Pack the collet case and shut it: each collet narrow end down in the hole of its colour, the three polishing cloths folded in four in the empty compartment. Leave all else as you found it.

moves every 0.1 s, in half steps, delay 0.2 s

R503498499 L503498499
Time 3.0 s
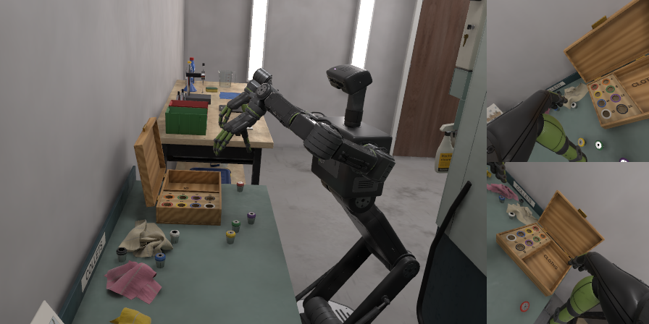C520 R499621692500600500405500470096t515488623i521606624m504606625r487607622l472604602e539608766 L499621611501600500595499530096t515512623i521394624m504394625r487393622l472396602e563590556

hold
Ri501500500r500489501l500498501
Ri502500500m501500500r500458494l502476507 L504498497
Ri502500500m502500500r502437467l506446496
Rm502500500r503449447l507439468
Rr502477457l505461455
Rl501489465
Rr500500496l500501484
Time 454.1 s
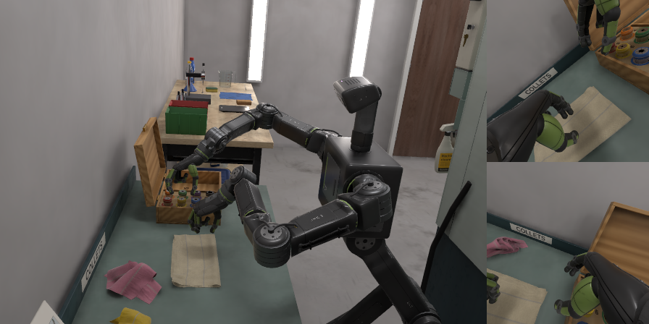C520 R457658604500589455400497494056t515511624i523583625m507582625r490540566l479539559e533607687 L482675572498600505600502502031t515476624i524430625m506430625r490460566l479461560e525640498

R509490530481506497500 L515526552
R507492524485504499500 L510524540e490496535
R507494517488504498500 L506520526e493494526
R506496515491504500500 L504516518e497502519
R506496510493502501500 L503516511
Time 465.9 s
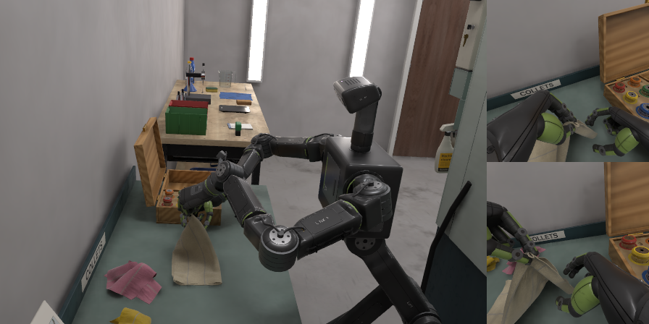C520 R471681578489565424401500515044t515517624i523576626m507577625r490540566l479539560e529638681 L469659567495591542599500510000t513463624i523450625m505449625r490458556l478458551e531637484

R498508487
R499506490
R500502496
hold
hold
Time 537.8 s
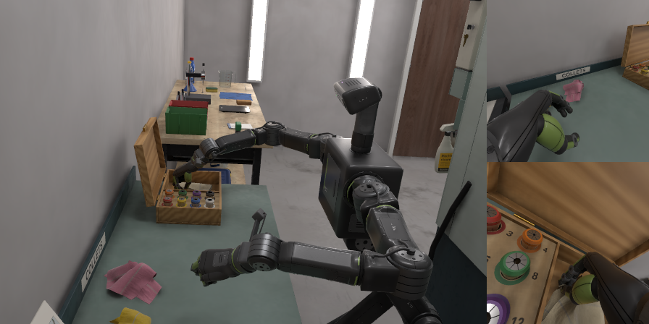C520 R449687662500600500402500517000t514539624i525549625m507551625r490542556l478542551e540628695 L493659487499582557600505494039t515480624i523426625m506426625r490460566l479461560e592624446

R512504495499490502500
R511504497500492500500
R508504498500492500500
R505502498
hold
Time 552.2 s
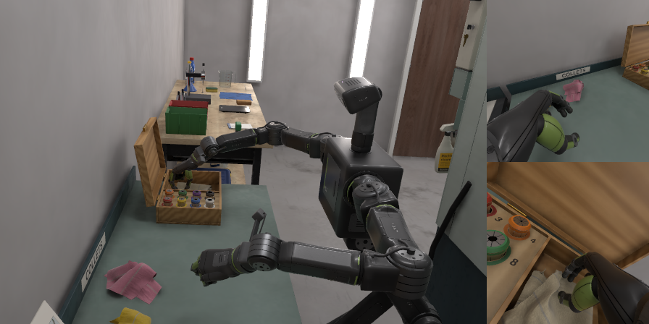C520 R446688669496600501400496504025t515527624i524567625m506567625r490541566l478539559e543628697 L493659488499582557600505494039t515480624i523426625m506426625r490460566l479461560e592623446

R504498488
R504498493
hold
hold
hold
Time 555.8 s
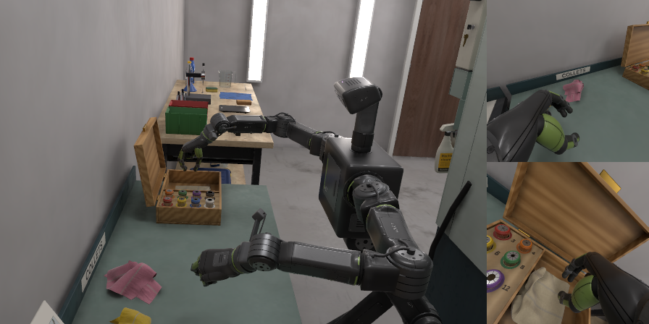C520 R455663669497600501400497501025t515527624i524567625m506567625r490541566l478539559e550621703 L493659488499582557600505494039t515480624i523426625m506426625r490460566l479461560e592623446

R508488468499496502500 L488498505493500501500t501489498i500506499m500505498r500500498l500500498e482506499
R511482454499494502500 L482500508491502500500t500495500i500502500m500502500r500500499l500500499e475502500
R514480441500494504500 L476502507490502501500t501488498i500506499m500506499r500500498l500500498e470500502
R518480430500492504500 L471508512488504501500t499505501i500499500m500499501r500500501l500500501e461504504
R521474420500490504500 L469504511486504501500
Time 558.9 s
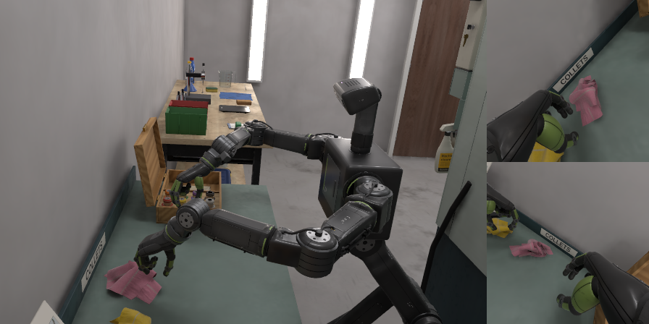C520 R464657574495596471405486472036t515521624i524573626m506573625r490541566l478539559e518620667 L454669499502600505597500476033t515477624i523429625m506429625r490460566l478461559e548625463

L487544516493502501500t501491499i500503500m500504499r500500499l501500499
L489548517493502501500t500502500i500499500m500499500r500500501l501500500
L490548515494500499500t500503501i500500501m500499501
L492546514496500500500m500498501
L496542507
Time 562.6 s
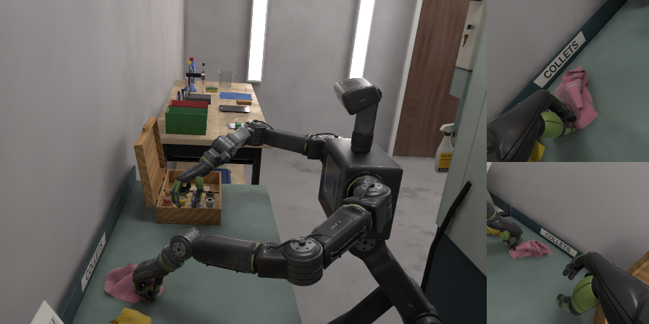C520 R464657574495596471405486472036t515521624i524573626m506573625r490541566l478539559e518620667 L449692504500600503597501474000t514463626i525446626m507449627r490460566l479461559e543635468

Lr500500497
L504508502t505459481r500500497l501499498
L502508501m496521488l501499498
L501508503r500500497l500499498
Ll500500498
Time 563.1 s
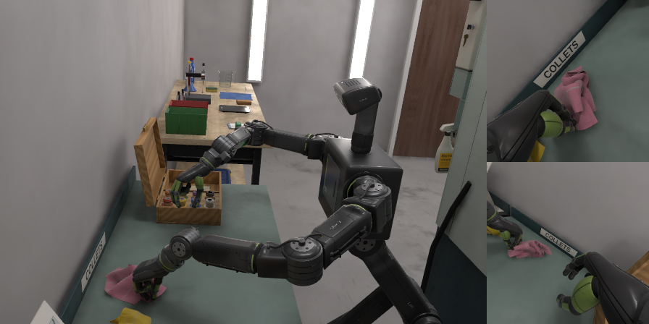C520 R464657574495596471405486472036t515521624i524573626m506573625r490541566l478539559e518620667 L449692504500600503597501474000t514461626i522455624m508448627r490460561l479460555e543634468

L501508503r500499497l500500498
L501508503r500499497l500499498
L501508503l500499498
L501508503r500499498
hold
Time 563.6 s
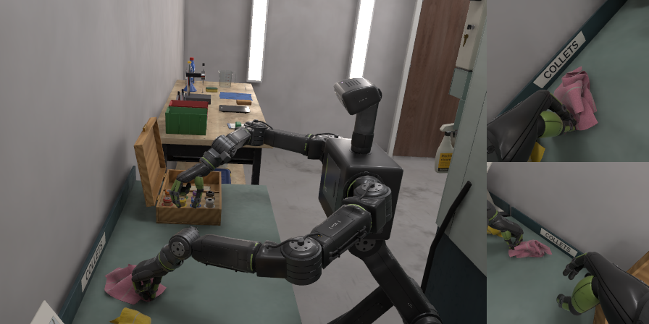C520 R464657574495596471405486472036t515521624i524573626m506573625r490541566l478539559e518620667 L448692504500600503597501474000t514461626i522455624m507447627r490459557l478459552e542635469

L502508501r500499499
Lr499498499
hold
Ll500500499
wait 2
L504506502
L504502502
L508492502500500500500
L512484502501500503500
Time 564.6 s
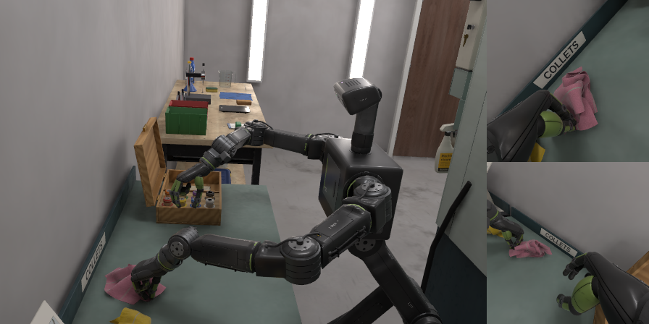C520 R464657574495596471405486472036t515521624i524573626m506573625r490541566l478539559e518620667 L448692504500600503597501474000t514461626i522455624m507447627r489457556l478459551e542634469

L514476503
L514472503
L514472503501500503500
L514474503
L514474503501500503500
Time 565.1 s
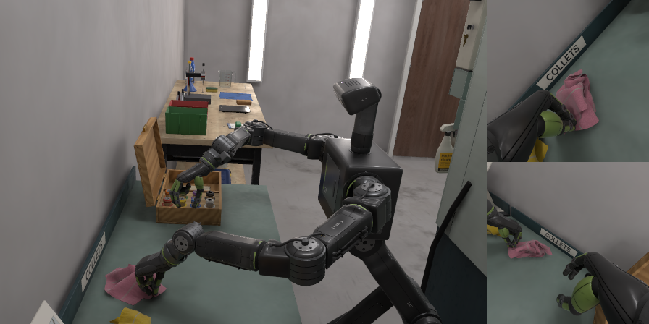C520 R464657574495596471405486472036t515521624i524573626m506573625r490541566l478539559e518620667 L451687504498600504597503474000t514460626i522455624m507447627r489457556l478459551e545632466

L514474503
L514478503499500502500
L512482504
L506488501
L502494501502500501500
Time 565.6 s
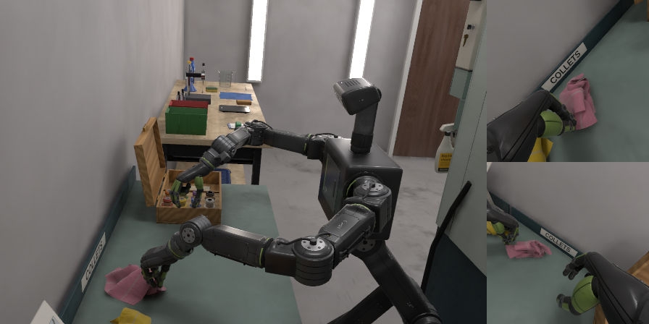C520 R464657574495596471405487472036t515521624i524573626m506573625r490541566l478539559e518620667 L454681505496600503597504474000t514460626i522455624m507447627r489457556l478459551e548630463

hold
hold
hold
R504498505497500501500t500499500i500501500m500501500 L504488505499500502500
R507498508496502500500 L505478507
R513496514492506498500 L506464510500502504500
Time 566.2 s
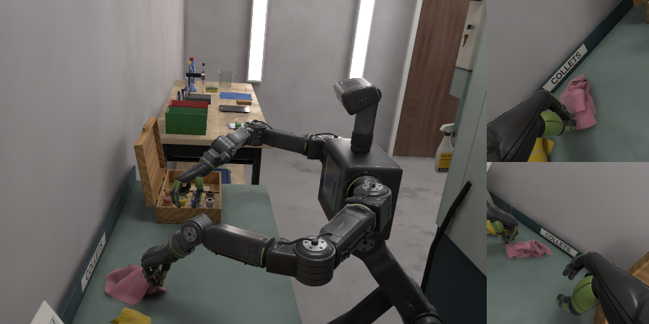C520 R464657574495595470405486472037t515521624i524573626m506573625r490541566l478539559e519620667 L454680505496600504597505474000t514460626i522455624m507447627r489457556l478459551e548630462

R516496518490508497500 L507452513502502505500
R519498519488508496500 L508442515502500505500
R520498522487508495500 L509436516502500505500
R520498522485508494500 L511436517502502505500
R519498519485508494500 L510436519502502505500
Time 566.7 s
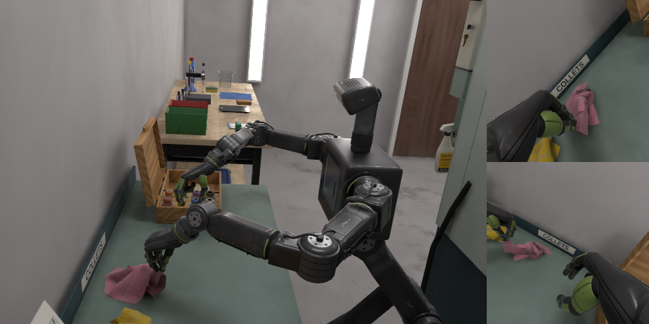C520 R468657577496592462403487480038t515520624i524574626m506574625r490541566l478539559e522623674 L456667508491599505596510474000t514460626i522455624m507447627r489457556l478459551e550626461

R517500518487508495500 L511438522502502505500
R517500518488506496500 L510440524502504505500
R516498516490506497500 L512440525503506504500
R515500515490506497500 L512440529504506505500
R515500515490506497500 L513440530504506505500
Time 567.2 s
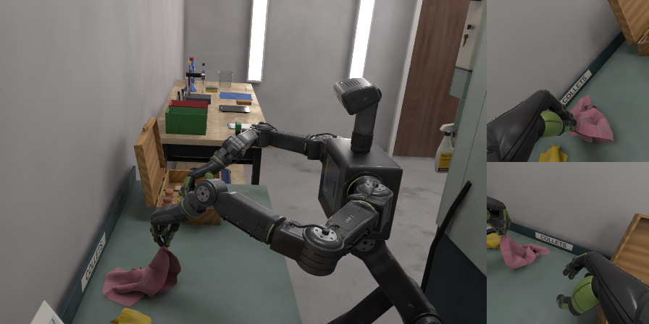C520 R472657582496587451401489488038t515520624i524574626m506574625r490541566l478539559e526626681 L458651513487599507594515471000t514460626i522455624m507447627r489457556l478459551e550621461

R515500515490508497500 L513442530503506504500
R515500515489508499500 L513442530503506504500
R515500515489506499500 L513442530503506504500
R513498514490506497500 L516442529503506504500e493472508
R515500515490506497500 L515442531503506504500
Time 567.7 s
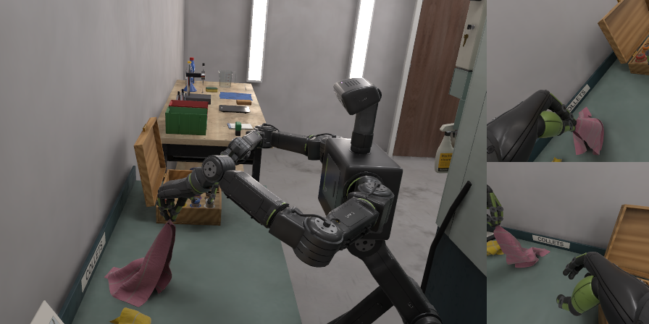C520 R476657585494582443401490496038t515520624i524574626m506574625r490541566l478539559e531629686 L461636521483598511592519466000t514460626i522455624m507447627r489457556l478459551e548617462

R515500515489506499500 L515444531503506504500
R516500513488506498500 L514446533503506504500
R515502515488508496500 L514446537505506503500
R515502515488508498500 L514448537505508503500
R515502515487506500500 L516450538503508504500
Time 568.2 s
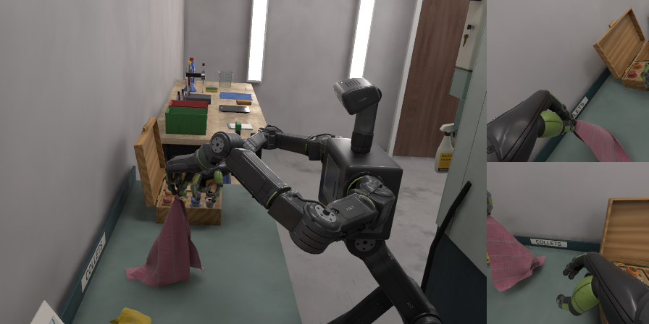C520 R479657589493576435400493503038t515520624i524574626m506574625r490541566l478539559e535632691 L464621530481597515589523462000t514460626i522455624m507447627r489457556l478459551e546610465

R516502516485506499500 L517452541503510504500
R516502516485508499500 L517454544503510504500
R516502516485508499500 L516454545503510504500
R517502514485508499500 L516454545503510504500
R517502514485508499500 L515458544504508502500
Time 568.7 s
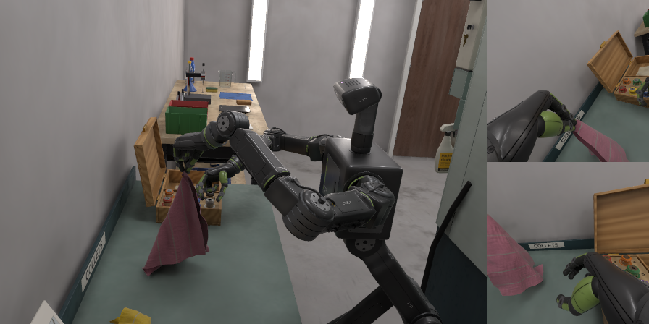C520 R483658592489567426401495511038t515520624i524574626m506574625r490541566l478539559e542635696 L468608542479596520585527454000t514460626i522455624m507447627r489457556l478459551e542605470

R516504513487506500500 L515460540504508502500
R513502509488504501500 L514466533503508504500
R510500507493504501500 L510474524
R507500504496504500500 L506484515502504501500
L504492505
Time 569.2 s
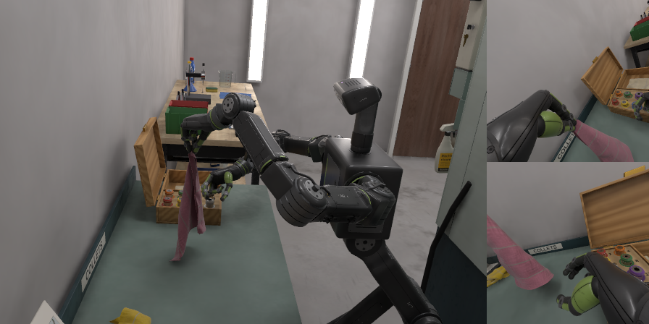C520 R486658595485558420401497517038t515520624i524574626m506574625r490541566l478539559e549638700 L471599552479595523581530449000t514460626i522455624m507447627r489457556l478459551e539600475

hold
hold
hold
hold
hold
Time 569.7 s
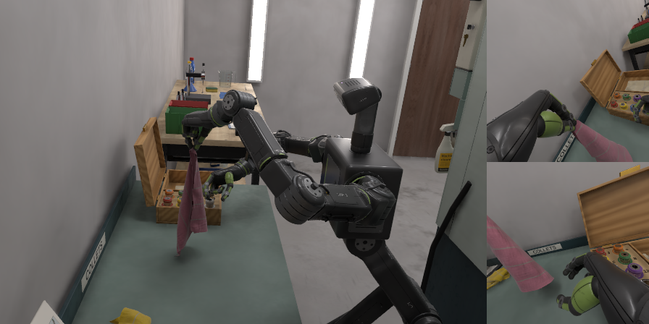C520 R486659596484557419402497518038t515520624i524574626m506574625r490541566l478539559e549638700 L471598553479595524580531449000t514460626i522455624m507447627r489457556l478459551e539600476

hold
R504498497 L504500497
hold
hold
hold
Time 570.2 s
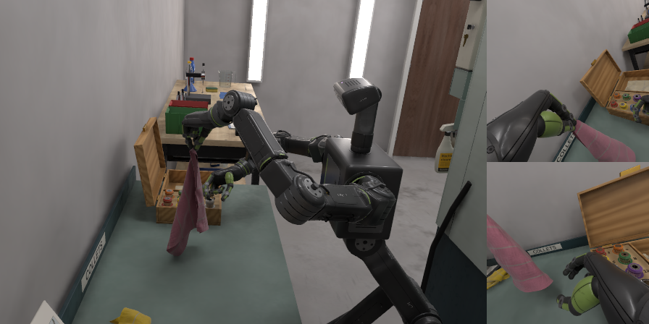C520 R486659595484557419402497518038t515520624i524574626m506574625r490541566l478539559e549638700 L471598552479595524580530449000t514460626i522455624m507447627r489457556l478459551e539600476

hold
hold
hold
hold
hold
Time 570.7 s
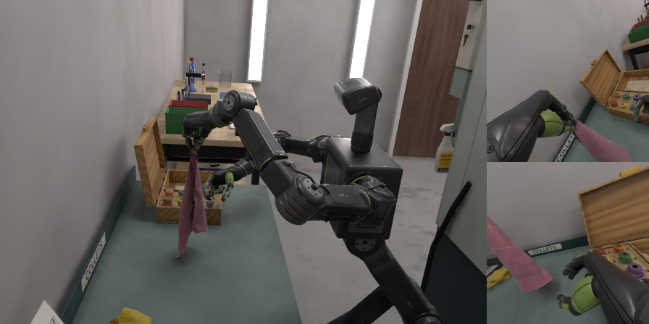C520 R486659595484557419402497518038t515520624i524574626m506574625r490541566l478539559e549639700 L471598552479595524580531449000t514460626i522455624m507447627r489457556l478459551e539600476

hold
hold
hold
hold
hold
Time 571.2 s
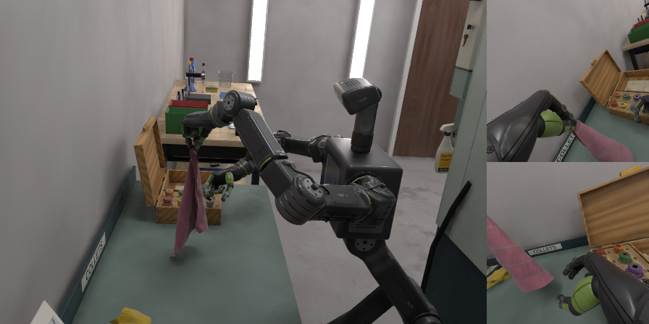C520 R486659595484557419402497518038t515520624i524574626m506574625r490541566l478539559e549639700 L471598552479595524580531449000t514460626i522455624m507447627r489457556l478459551e539600476

hold
hold
hold
hold
hold
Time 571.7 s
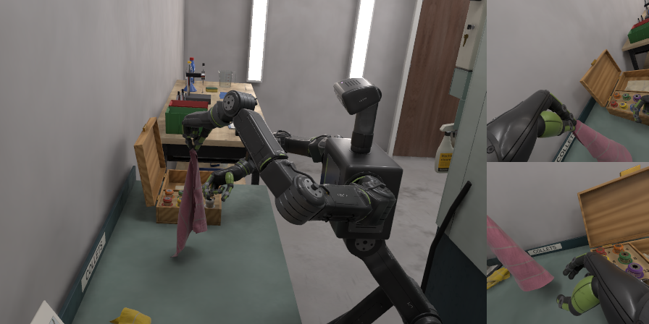C520 R486659595484557419402497518038t515520624i524574626m506574625r490541566l478539559e549639700 L471598552479595524580531449000t514460626i522455624m507447627r489457556l478459551e539600476

hold
hold
hold
hold
hold
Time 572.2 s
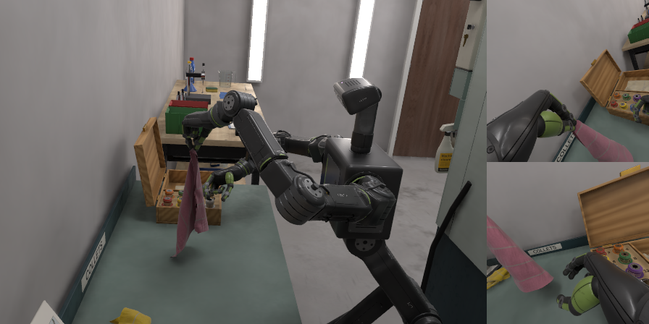C520 R486659595484557419402497518038t515520624i524574626m506574625r490541566l478539559e549639700 L471598552479595524580531449000t514460626i522455624m507447627r489457556l478459551e539600476

hold
hold
hold
hold
hold
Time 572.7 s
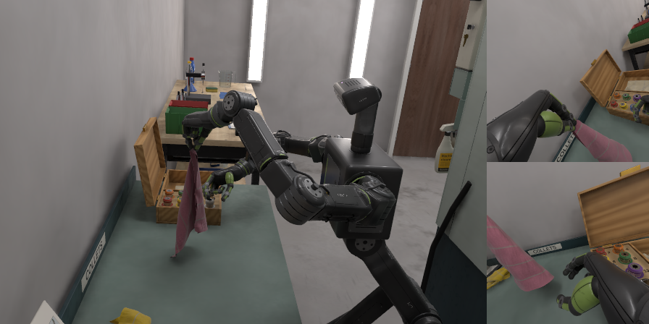C520 R486659595484557419402497518038t515520624i524574626m506574625r490541566l478539559e549639700 L471598552479595524580531449000t514460626i522455624m507447627r489457556l478459551e539600476

hold
hold
hold
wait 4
L501498498500490500500
L501498498501480498500
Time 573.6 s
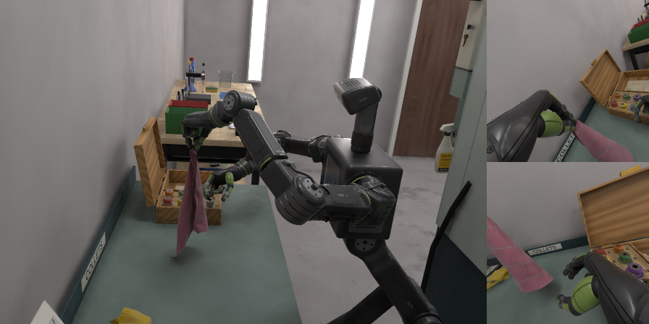C520 R486659595484557419402497518038t515520624i524574626m506574625r490541566l478539559e549639700 L471598552479595524580531449000t514460626i522455624m507447627r489457556l478459551e539600476

L504496497504474497500
L504496497505468496500
L502498496505464496500
L501500498504464497500
L501500498504466497500
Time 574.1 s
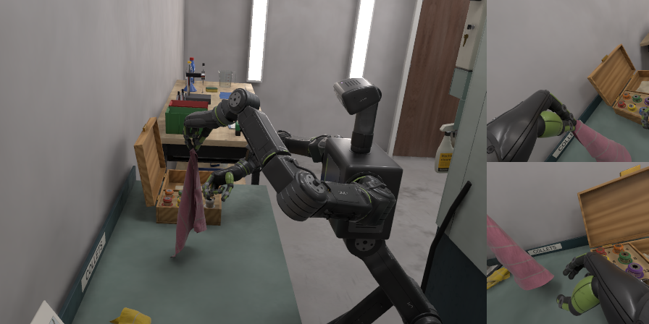C520 R487659595484557419402497518038t515520624i524574626m506574625r490541566l478539559e549639700 L471598552477595521590529469000t514460626i522455624m507447627r489457556l478459551e540596477

L501498498505466496500
L502498496505464496500
L504498497505464496500t505460481
L503498499505466496500
L501498498505466496500
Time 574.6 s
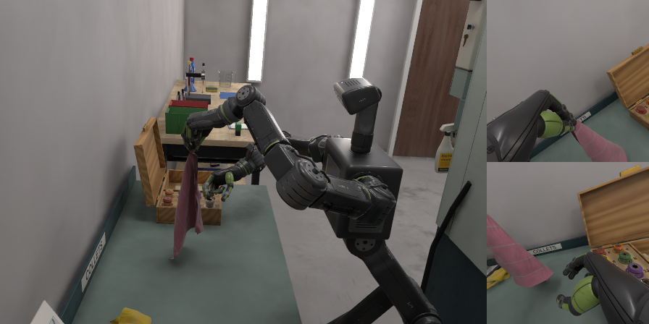C520 R486659595484557419402497518038t515520624i524574626m506574625r490541566l478539559e549639700 L471599551474595516596526502000t514460626i522455624m507447627r489457556l478459551e539591481

L500498496505464496500e495474527
L502500496503464495500i496512494
L502498496503466495500
L501500498505466496500
L501498498505464496500
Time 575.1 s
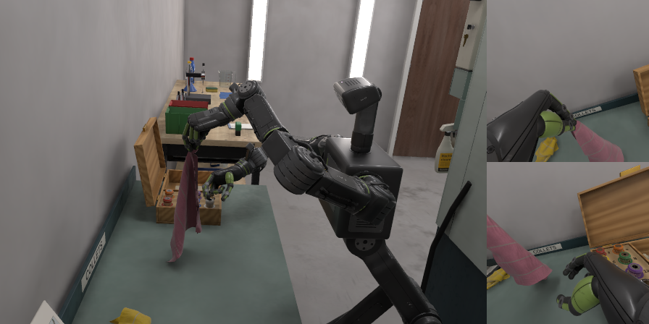C520 R486659595484557419402497518038t515520624i524574626m506574625r490541566l478539559e549638700 L470599550473596512592522531000t514460626i523455624m507447627r489457556l478459551e537586487

L502498496504466497500t505460481e497476535
L502498496504466497500e503468536
L502498496505466496500e507466538
L502498496505466496500e506468540
L500498496505466496500e505472541
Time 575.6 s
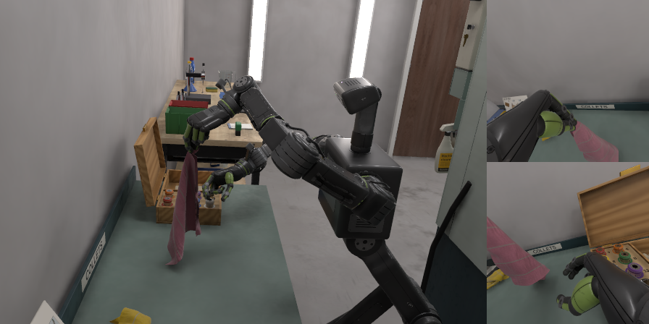C520 R486659595484557419402497518038t515520624i524574626m506574625r490541566l478539559e549638700 L470599550474596506576517563000t514460626i523456624m507447628r489457556l478459551e537578498

L500498496503464495500e505474546
R501498498 L502500496503466495500e505476546
L502498496505468496500e505478541
L500498496504472497500e504482539
L502498496503480499500
